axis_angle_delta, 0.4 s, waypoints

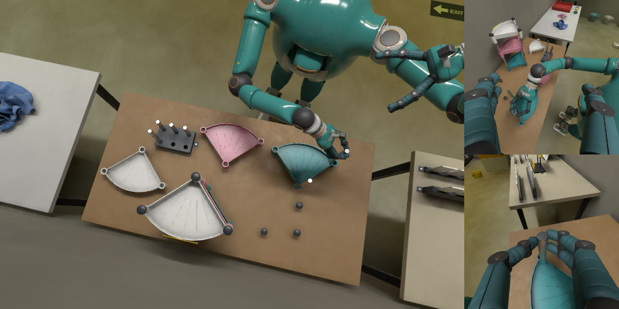R 444 258 259, -2 83 -55, 100 3 1, 10, tips 0 -13 146, 12 14 147, -12 14 147. L 347 206 578, 41 -70 -58, -86 -51 0, 126, tips 0 75 145, 12 -74 147, -12 -74 147. Base. Camera 817 -18 1208, -19 -10 -98, -41 91 -1

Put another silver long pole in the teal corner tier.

right position: -1.2 3.6 -1.4; rotation: -0.31 0.47 0.83 0.3; gripper: 0.0; thumb: 0.0 1.7 -0.8; index: 0.0 -1.5 -0.6; middle: 0.0 -1.3 -0.5
left position: 0.0 -0.1 0.0; rotation: 0.25 -0.58 -0.78 0.7
base: 0.0 0.0 0.0
